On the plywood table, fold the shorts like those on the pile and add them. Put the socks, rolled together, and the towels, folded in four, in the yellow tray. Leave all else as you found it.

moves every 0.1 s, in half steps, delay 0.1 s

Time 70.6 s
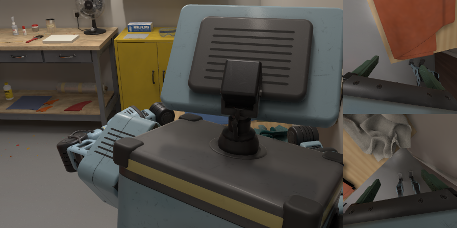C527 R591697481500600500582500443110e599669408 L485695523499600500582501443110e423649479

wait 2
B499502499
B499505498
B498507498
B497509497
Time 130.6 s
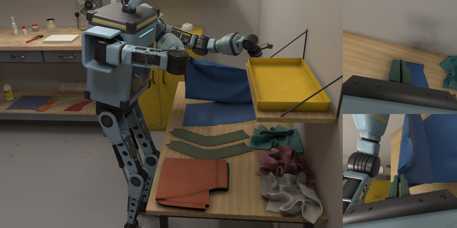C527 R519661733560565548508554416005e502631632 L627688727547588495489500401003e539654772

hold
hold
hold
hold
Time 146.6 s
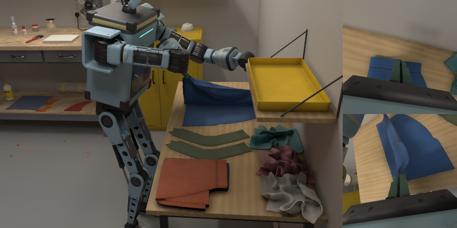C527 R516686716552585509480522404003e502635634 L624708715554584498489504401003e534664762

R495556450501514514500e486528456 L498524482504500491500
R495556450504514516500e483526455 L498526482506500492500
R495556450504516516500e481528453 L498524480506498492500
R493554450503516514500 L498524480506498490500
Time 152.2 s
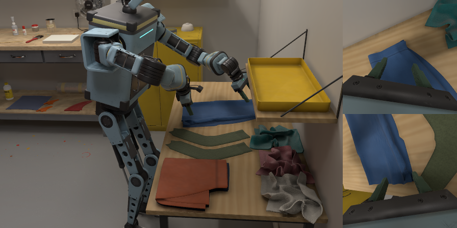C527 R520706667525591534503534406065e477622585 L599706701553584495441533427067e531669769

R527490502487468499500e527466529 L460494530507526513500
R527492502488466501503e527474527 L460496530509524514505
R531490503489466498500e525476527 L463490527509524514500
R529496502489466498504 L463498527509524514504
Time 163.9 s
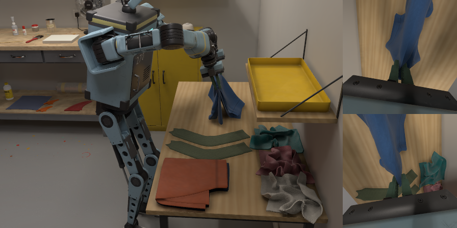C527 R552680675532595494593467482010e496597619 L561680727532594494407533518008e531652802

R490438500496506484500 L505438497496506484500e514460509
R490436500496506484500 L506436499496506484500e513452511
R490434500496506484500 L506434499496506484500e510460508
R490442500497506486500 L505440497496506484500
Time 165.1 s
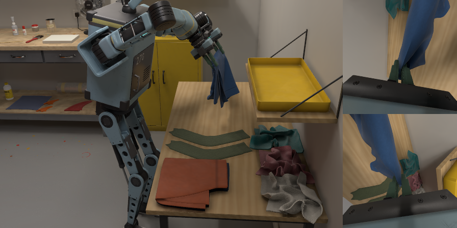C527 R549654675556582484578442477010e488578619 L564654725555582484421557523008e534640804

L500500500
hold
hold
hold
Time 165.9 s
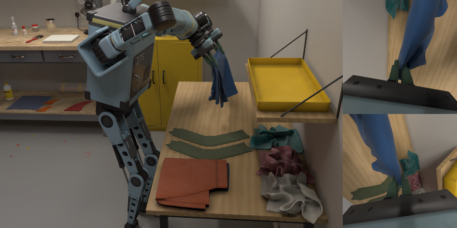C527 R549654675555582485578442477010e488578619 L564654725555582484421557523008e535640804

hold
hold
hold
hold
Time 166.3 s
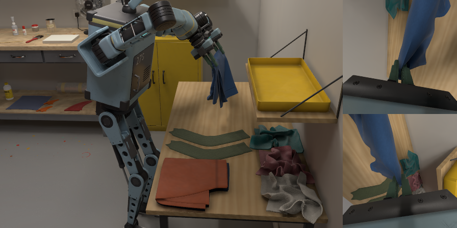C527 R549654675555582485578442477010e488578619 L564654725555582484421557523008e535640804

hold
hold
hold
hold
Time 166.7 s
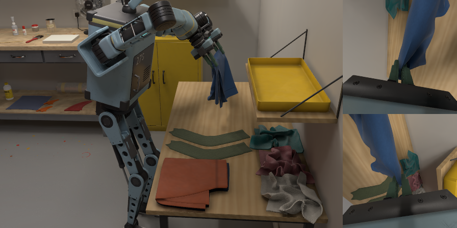C527 R549654675555582485578442477010e488578619 L564654725555582484421557523008e534640804

hold
hold
hold
hold
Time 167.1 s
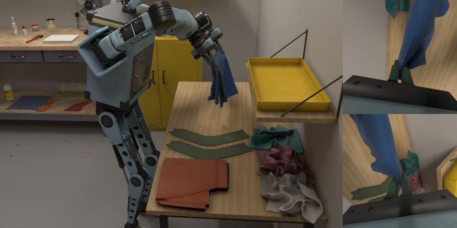C527 R549654675555582485578442477010e488578619 L564654725555582484421557523008e534640804

hold
hold
hold
hold
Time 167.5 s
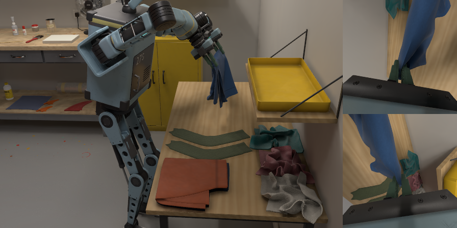C527 R549654675555582485578442477010e488578619 L564654725555582484421557523008e534640804

hold
hold
hold
hold
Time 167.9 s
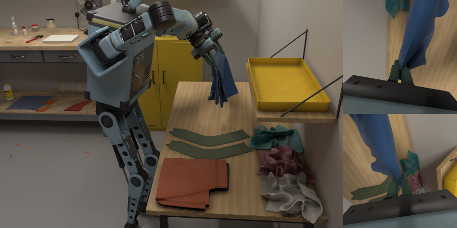C527 R549654675555582485578442477010e488578619 L564654725555582484421557523008e534640804

hold
hold
hold
hold
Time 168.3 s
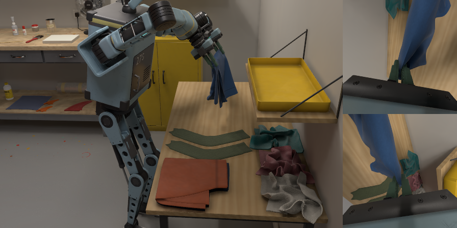C527 R549654675555582485578442477010e488578619 L564654725555582484421557523008e534640804

hold
hold
hold
hold
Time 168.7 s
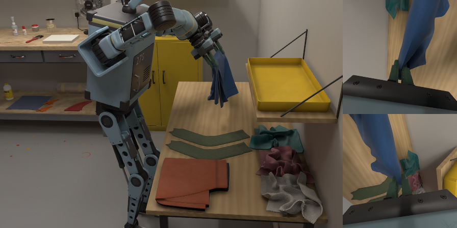C527 R549654675555582485578442477010e488578619 L564654725555582484421557523008e534640804

hold
hold
B499498500
B499496501
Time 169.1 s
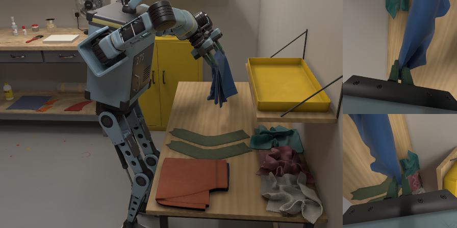C527 R549654675555582484578442477010e488578619 L564654725555582484421557523008e534640804

B499494502
B498491502
B498489502
B498487502
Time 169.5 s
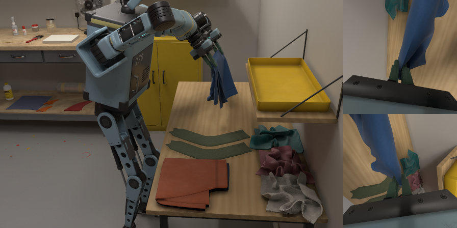C527 R547654672555582485579442477010e486578616 L562654723555582484421557523008e532640801

B497485503
B496482504
B496480504
B496479504
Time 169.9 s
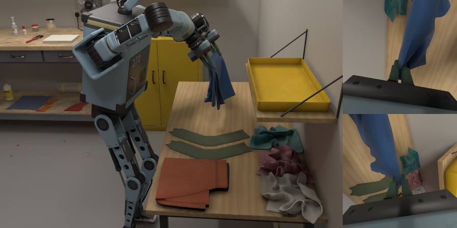C527 R543654667556582485579442478010e483578610 L558654718555582485421557522008e527640796

B496477505
B495475505
B495473506
B494471506
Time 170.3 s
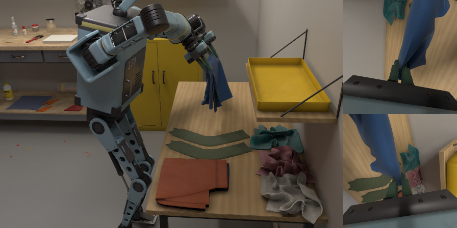C527 R539654659556582486579443479010e479578602 L552654710555582486420557521008e520640788

B494470506
B494469506
B494467507
B494465507
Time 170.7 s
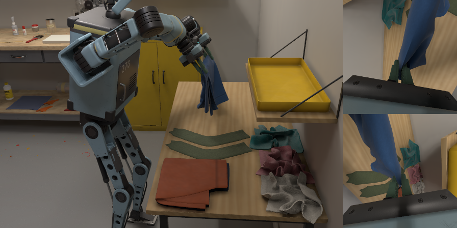C527 R533654649556582487579442481010e475578590 L545654700555582487420557519008e512640777

B493464507
B493464507
B493463508
B493462508
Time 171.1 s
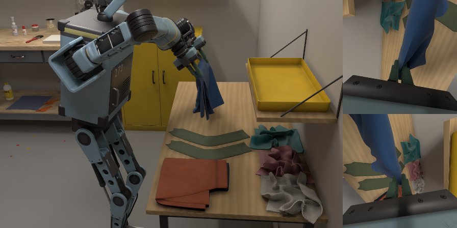C527 R526654637556582489580442483010e469578577 L537654689556582488420557517008e502640765

B492461508
B492460508
L498498500500500498500 B492460508
B493460508
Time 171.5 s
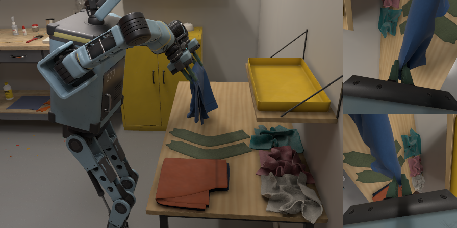C527 R518654624557582490580442484010e463578563 L529654676556582489420557515008e492640752

B493460508
B492459509
B492459509
B492459508
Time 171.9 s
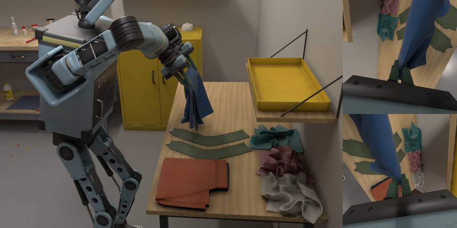C527 R512654611557582491581443487010e458578548 L521654663557582491419557513008e482640738

L500500500 B492460508
B492461508
B493461508
B493461508
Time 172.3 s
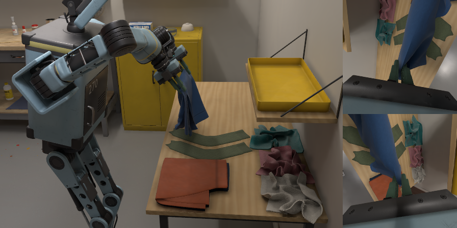C527 R505654597557582493581442489010e453578533 L513654650557582492419558511008e472640723

B493462508
B493463507
B493464507
B493465507
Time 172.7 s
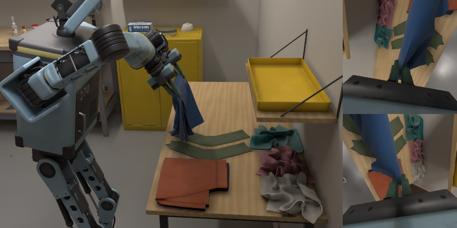C527 R500654584557582494581442490010e449578519 L506654637557582493419558509008e464640710

B493466507
B494467507
B494469506
B495471506
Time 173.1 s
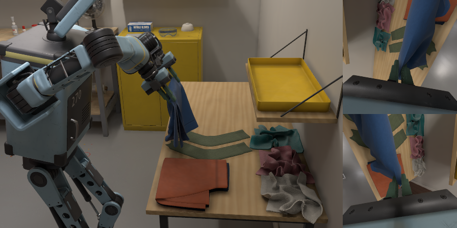C527 R495654573557582495581442492010e446578507 L500654625557582495419558508008e456640698

B495473506
B495474505
B495476505
B495478505
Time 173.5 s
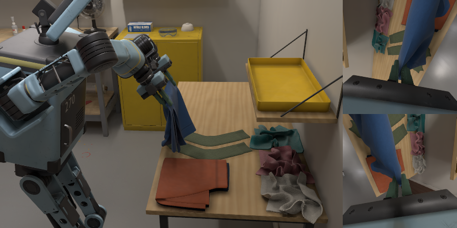C527 R491654564557582496582442493010e443578497 L496654617557582496418558507008e451640688

B496479504
B497481503
B497484503
B497486503
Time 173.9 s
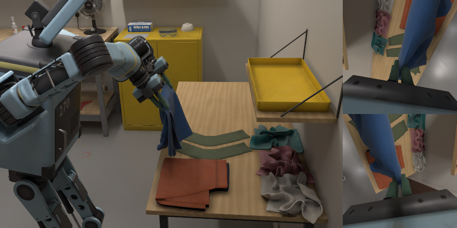C527 R489654557557582497582442494010e441578490 L493654610557582496418558506008e447640681

B497488503
B498490502
B499492502
B499495501
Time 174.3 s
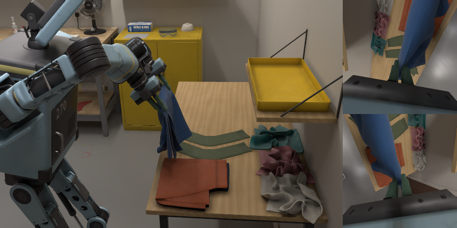C527 R487654554558582497582442495010e440578486 L491654606557582497418558505008e444640677

B499497501
hold
hold
hold
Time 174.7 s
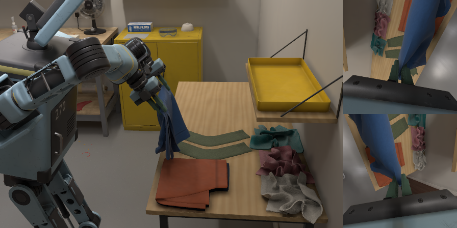C527 R487654553558582497582442495010e440578486 L490654606557582497418558505008e444640676

hold
hold
hold
hold
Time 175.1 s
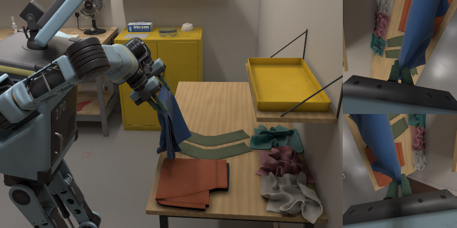C527 R487654553557582497582442495010e440578486 L490654606557582497418558505008e444640676

hold
hold
hold
hold
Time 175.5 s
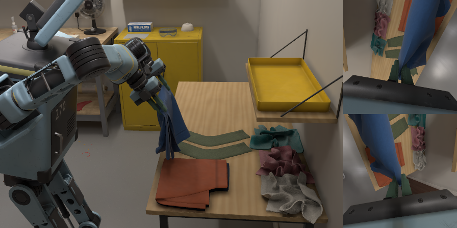C527 R487654553557582497582442495010e440578486 L490654606557582497418558505008e444640676

hold
hold
hold
hold
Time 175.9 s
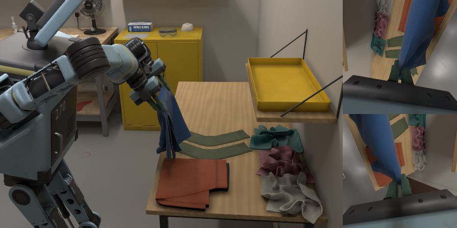C527 R487654553557582497582442495010e440578486 L490654606557582497418558505008e444640676

hold
hold
hold
hold
hold
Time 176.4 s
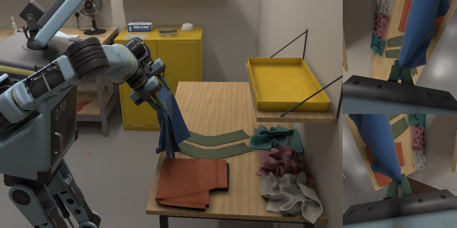C527 R487654553557582497582442495010e440578486 L490654606557582497418558505008e444640676

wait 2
R516500488500502500500 L518500488
R535500474 L537500473500502500500
R553500461500502500500 L555500461
R562500455500504500500 L566498456500504500500
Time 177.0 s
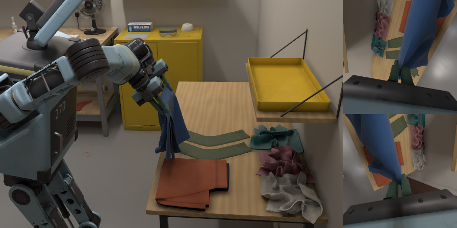C527 R492654550557582497582443494010e441580482 L496654602557582496418557506008e448641671

R567500452 L573500451
R571500451500502500500e501514479 L575500450500502498500
R572500449498504500500 L577498450500502498500
R571498451 L577498452500502498500
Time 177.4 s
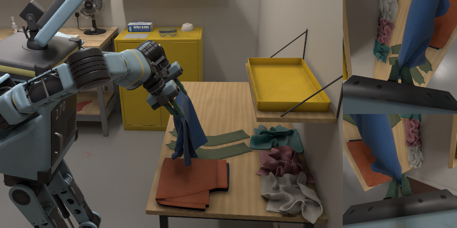C527 R507655540557582495582443492010e441584478 L512654592557582495418557507008e456640658

R566502456500502498500 L572502455500504498500
R563500461500502498500 L566500458
R558498464500502498500 L560498466
R555502469 L555502469499500496500
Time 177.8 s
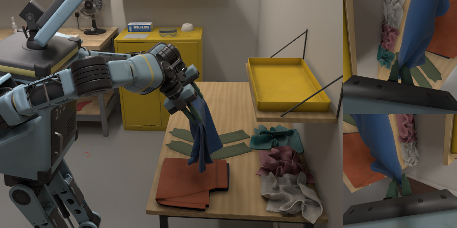C527 R521655530557582494582443491010e443590476 L527655583557582494418557509008e461638646

R553506472499502496500e510518506 L553506472
R553508473e510518510 L555508473501500496500
R553508473499500496500e510524510 L555508473
R551508474e510526510 L551506474499500496500
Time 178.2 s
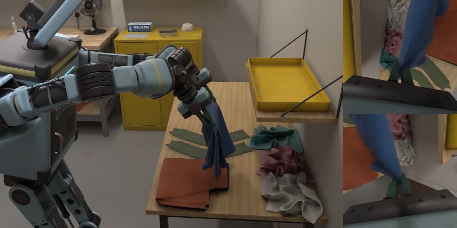C527 R533657524558581493581442491010e446595477 L539657577558581494419558509008e464636636

R550510474501500496500e511526512 L548510475499500496500
R544520478 L544520478499500496500
R541512480499500496500 L541512480
R533512484 L533512484499500496500
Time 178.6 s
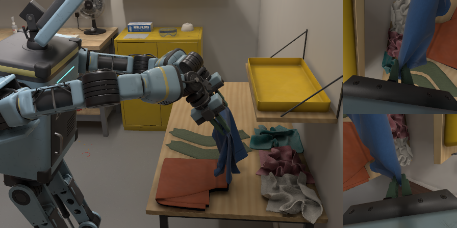C527 R543659519559580493580440491010e448601480 L549659571560580494420560509008e465635627

R524518488499500496500 L524516488
R518516490 L517514492499500496500
R511516493499500496500 L511514495
R507516496 L507516496499500496500
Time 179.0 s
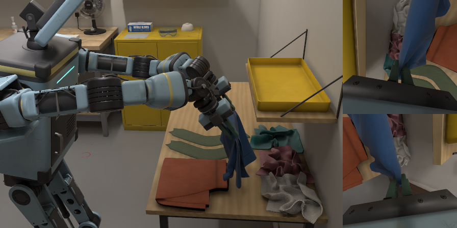C527 R549663516561579493578439491010e449605482 L554663569561579493422561509008e465635623

R506518499500500498500 L506518499501500496500
R504518499499500496500 L503520497501500496500
R502520500 L503520497499500496500
R500522498501500496500 L500522498499500496500
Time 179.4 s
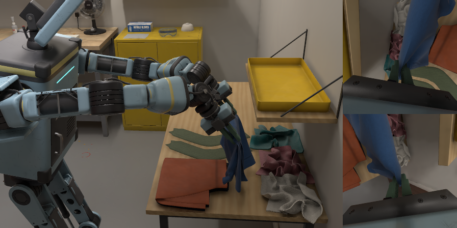C527 R550667516563577492577437492010e450608482 L556667568563577493423563509008e465637622

R496524499 L496524501499500496500
R490528500499500496500 L488526503499500496500
R480530502e498496490 L480530504499500496500
R472530504500500498500e497492486 L474532504499500496500
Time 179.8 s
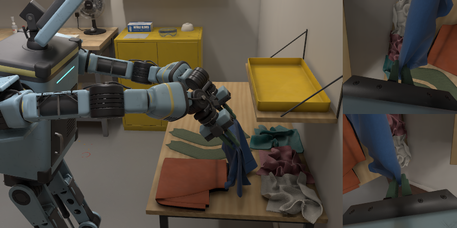C527 R548673516565576492575435492010e450609480 L554672568565576493425565509008e464642626

R470528503499500496500e494494485 L470532503499500496500
R468530503 L468528505
R470526503502500498500e496508480 L470526503499500496500
R470528503502500498500e496518474 L470528505
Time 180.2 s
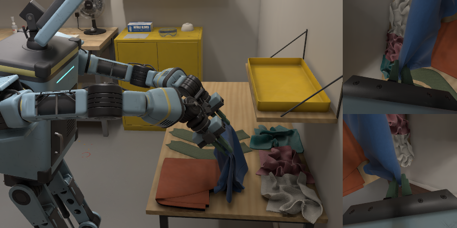C527 R542679517566574492574433492010e449609477 L548679569567574492426567508008e461648631

R472522502499500496500e497514476 L472522502500500498500
R470520503499500496500 L470520505501500496500
R466520506 L468520503
R464518504500500498500 L466518504499500496500
